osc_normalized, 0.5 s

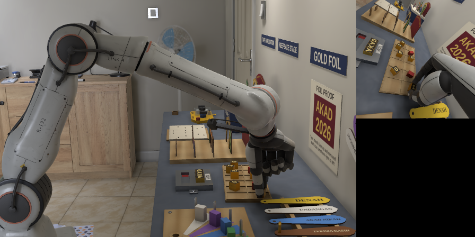R 662 -24 837, 4 4 -100, 70 72 5, 7, tips 21 45 177, 22 86 178, 9 62 105, -14 57 93, -30 56 84. Base. Camera 86 -990 1298, 33 92 -23, 94 -34 -3

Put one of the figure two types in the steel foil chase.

[-0.002, 0.002, 0.042, 0.000, 0.000, 0.000, 1.00, 0.010, 0.101, -0.043, 0.016, -0.091, -0.037, 0.001, 0.000, -0.046, 0.001, 0.002, -0.041, 0.001, 0.010, -0.034, 0.000, 0.000, 0.000]
